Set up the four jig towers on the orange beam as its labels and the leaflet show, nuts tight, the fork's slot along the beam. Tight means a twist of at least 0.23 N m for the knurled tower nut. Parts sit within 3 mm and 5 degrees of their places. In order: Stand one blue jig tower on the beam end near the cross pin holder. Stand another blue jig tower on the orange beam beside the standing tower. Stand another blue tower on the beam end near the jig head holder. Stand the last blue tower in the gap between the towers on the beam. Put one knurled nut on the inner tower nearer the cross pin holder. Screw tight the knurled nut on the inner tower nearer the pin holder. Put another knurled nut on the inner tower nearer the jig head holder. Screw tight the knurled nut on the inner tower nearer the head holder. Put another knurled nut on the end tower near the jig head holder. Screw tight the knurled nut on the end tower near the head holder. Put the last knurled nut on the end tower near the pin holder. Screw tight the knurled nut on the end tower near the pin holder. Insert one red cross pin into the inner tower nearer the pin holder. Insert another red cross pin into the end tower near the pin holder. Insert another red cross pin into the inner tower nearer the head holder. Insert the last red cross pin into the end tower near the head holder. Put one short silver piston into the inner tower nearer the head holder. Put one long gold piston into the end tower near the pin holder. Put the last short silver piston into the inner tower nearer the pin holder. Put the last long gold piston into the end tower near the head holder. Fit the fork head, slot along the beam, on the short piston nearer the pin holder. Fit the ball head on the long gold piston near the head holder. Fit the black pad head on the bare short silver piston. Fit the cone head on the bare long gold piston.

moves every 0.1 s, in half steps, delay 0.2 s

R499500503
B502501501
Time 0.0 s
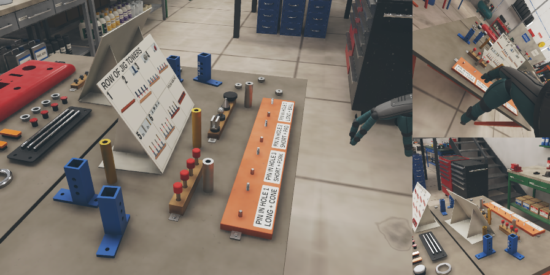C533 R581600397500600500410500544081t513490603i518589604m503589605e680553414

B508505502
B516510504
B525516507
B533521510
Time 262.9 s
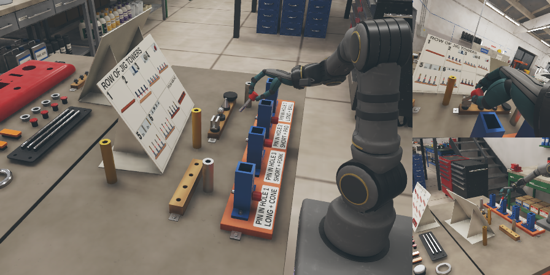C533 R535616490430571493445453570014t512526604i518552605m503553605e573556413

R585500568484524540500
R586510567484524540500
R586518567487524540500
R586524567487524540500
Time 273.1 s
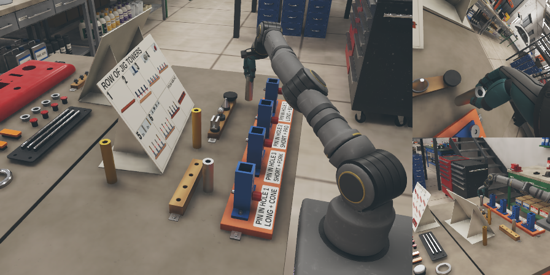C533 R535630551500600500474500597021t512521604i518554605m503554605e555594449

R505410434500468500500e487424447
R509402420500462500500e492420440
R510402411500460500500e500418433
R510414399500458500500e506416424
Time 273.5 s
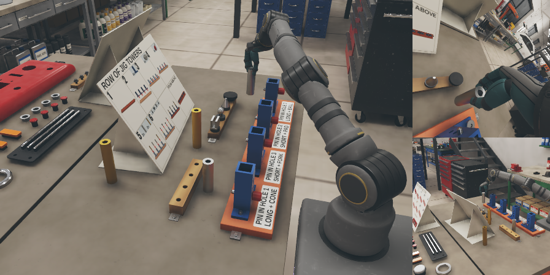C533 R536619543500600500460500591021t512521604i518554605m503554605e552582441

R511428389500458500500
R511444382499458498500
R513458376499458498500
R513466376497458499500
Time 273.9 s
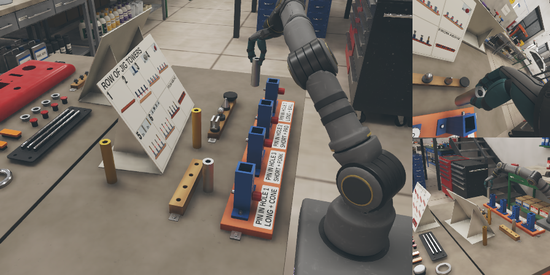C533 R537605526500600501439499579021t512521604i518554605m503554605e554568427

R514470378497460499500
R511476389497464499500
R508486404497470499500
R507498429497476499500
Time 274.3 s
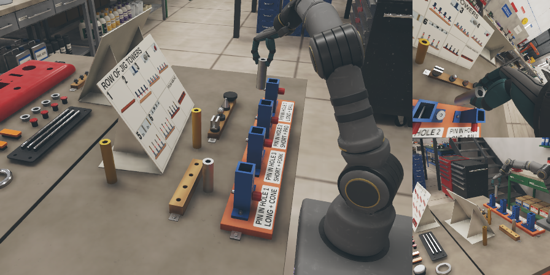C533 R539600506500600501423499563021t512521604i518554605m503554605e562557412

R504508449499482498500
R502512468
R500512481
hold
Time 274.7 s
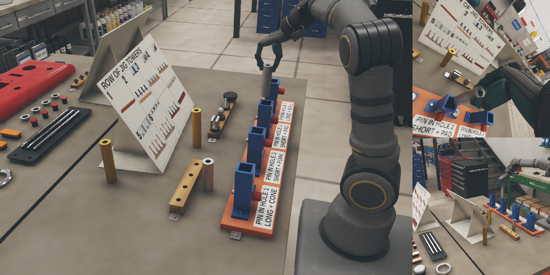C533 R540600495500600501415500553021t512521604i518554605m503554605e570554405

hold
hold
hold
R500500500
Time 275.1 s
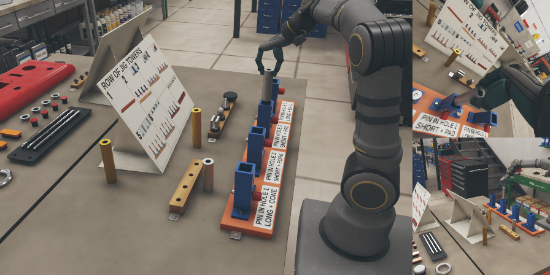C533 R541602493500600501414500552021t512521604i518554605m503554605e572554404

R501502502
R501506502
hold
R498504501
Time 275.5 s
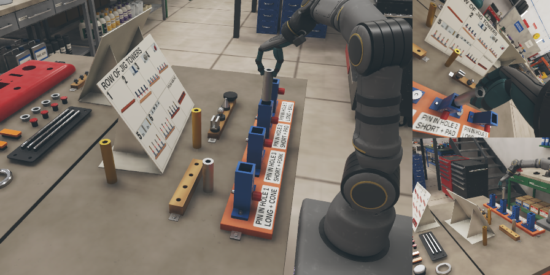C533 R541602493500600501414500552021t512521604i518554605m503554605e571554404

R498502501t501524492
R500502500
hold
R500498500
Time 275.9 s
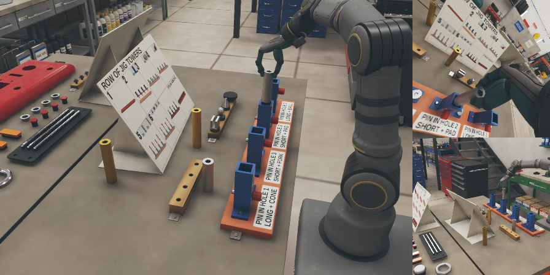C533 R541603493500600501414500552021t511521604i518554605m503554605e571554404

hold
hold
hold
Rt504524491
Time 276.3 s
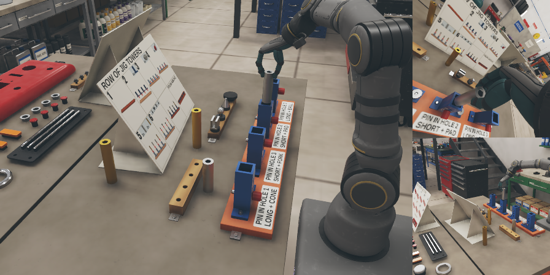C533 R541604493500600501414500552020t511521604i518554605m503554606e571554404

hold
hold
hold
R497498499
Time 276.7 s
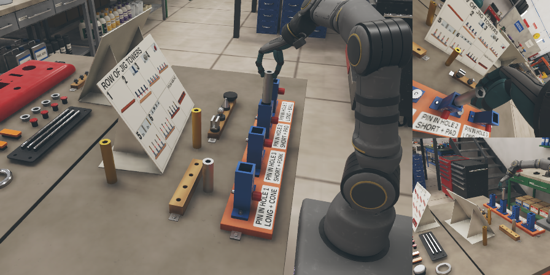C533 R541604493500600501414500552020t511521604i518554605m503554606e571554404

R497502499
R497508499
R500514500
R500518500
hold
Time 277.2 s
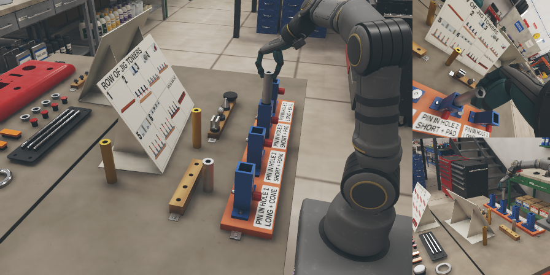C533 R541605493500600501414500552020t511521604i518554605m503554606e571554404

hold
hold
hold
R500516500
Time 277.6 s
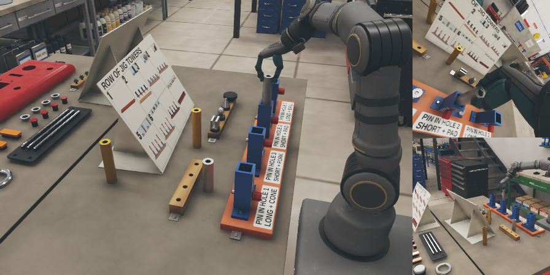C533 R541607493500600501414500552020t511521604i518554605m503554606e571554404

R499532498
R499548498
R499548498
R500542500t504524492m501491496
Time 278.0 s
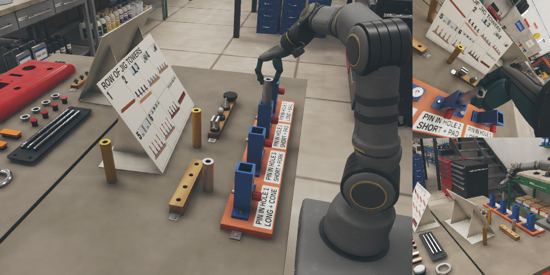C533 R541611493500600500414500552020t511521604i518554605m503554606e570554405

R500530500
R500518500
hold
hold
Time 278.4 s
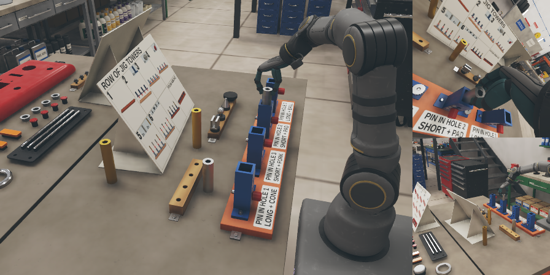C533 R541617493500600501414500552020t512521604i518554605m503554605e569554405

hold
Rt502513497i499491497m500496498
Rt500501500i500499500m500499500
R498500501t500499500i500501500m500501500
Rt500499500i500502500m500502500
Rt500499500i500502500m500502500
R497498499t500498500i500503500m500503500
R494482497500498500500t501492500i500508500m500509500
R484466493t501488500i500513500m500514500
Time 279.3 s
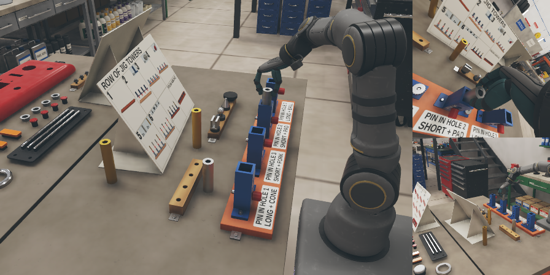C533 R541618493500600501414500552026t512519605i518557606m503556605e569554406

R462456483500494500500t501489500i500513500m500514500
R434458471500492500500
R406460458500488500500
R388464448500488500500
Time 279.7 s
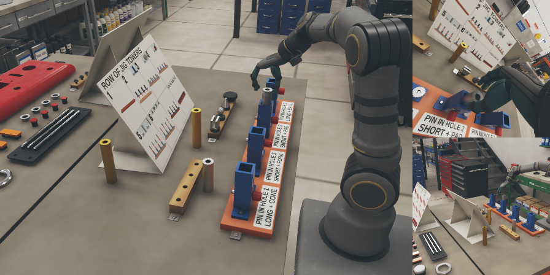C533 R538613491500600501413500550050t513508605i518570606m503570605e571554404

R378466442498486501500
R372466441498486501500
R372468441500484500500
R372468441500484500500
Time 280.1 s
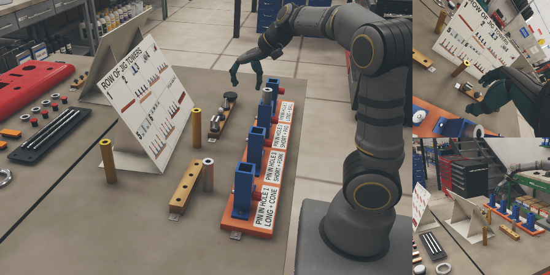C533 R520607483500600500410500544054t513506605i518572606m503573605e571553401

R372468441501484502500
R372468441499486503500e443512494
R372468441499486503500
R372468441500486500500
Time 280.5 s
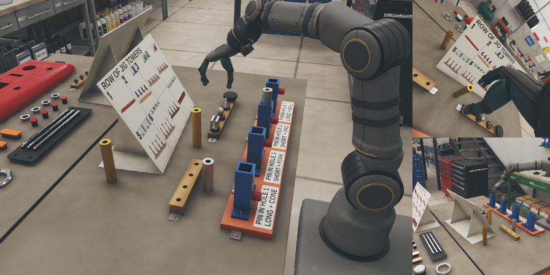C533 R499601474500600501407500536054t513506605i518572606m503573605e565554401

R372468441500484500500
R372470441500484500500
R372470441498484501500
R372470441499486503500
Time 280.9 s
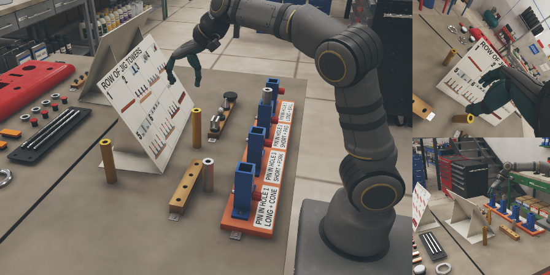C533 R477596464501600500404500528054t513506605i518572606m503573605e552558401

R372470441499486503500
R376472443501486502500
R393486452501486502500
R417508461498488501500
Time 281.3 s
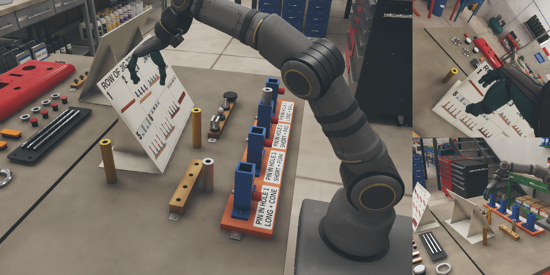C533 R456591455500600500402500520054t513506605i518572606m503573605e538568405

R439542471498488501500
R449572477498488501500
R453600479499486503500
R454618481501486502500
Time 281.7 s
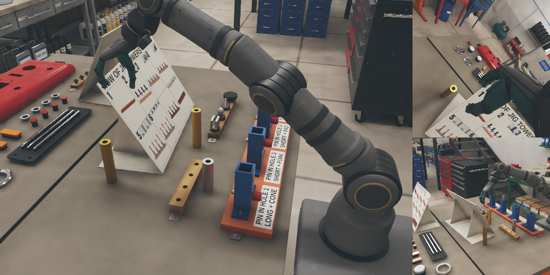C533 R442593448500600500401500513054t513506605i518572606m503573605e530578411

R459620482501486502500
R465614484500488500500
R474594487
R482572492500494500500
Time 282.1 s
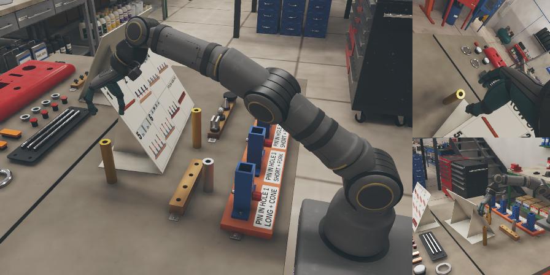C533 R435612445500600500400500505054t513506605i518572606m503573605e527580407

R491544496
hold
R500506500
hold
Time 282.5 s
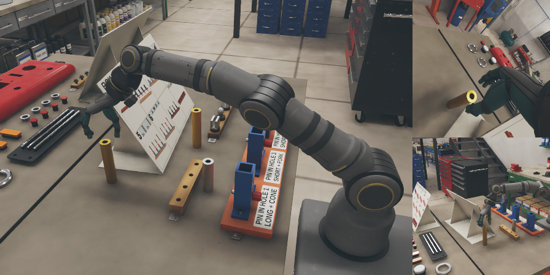C533 R432623443500600500400500501054t513506605i518572606m503573605e525582407

hold
hold
hold
R502498503
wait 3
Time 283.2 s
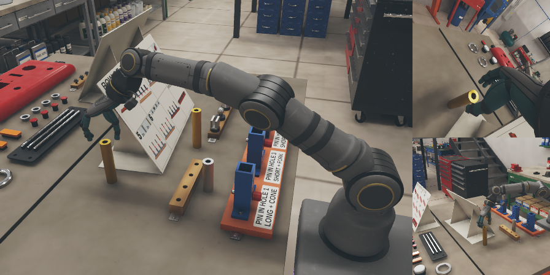C533 R432624444500600500400500501054t513506605i518572606m503573605e526582407

hold
R502520503t500506500i500496500m500494500
R502536503t500512500i500490500m500489500e495504491
R502542503t500512500i500489500m500488500
R499532503t500511500i500489500m500488500
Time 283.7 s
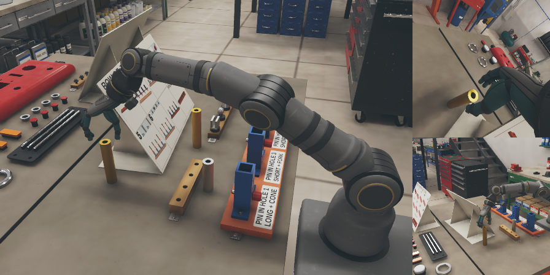C533 R432625444500600500400500501050t513508605i518570606m503570605e526582407

R501518502t500510500i500487500m500488500
R501510502t500510500i500493500m500494500
Rt500501500i500498500m500494500
Rt500505498i499494498m500498499
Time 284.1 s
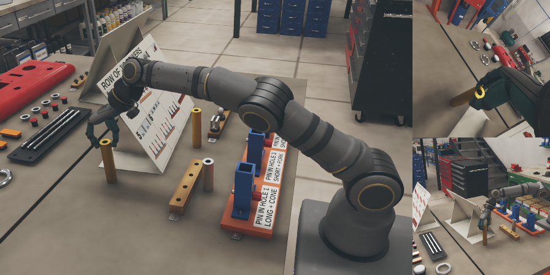C533 R432630444500600500400500501023t513521605i518557606m503555606e525582406

Rt501514495i499488496m500495497
R501500502t502524491i499483494m501493496
R501492502t503525491i499483494
R501480502t503524492m501493497
R501462502m500492497
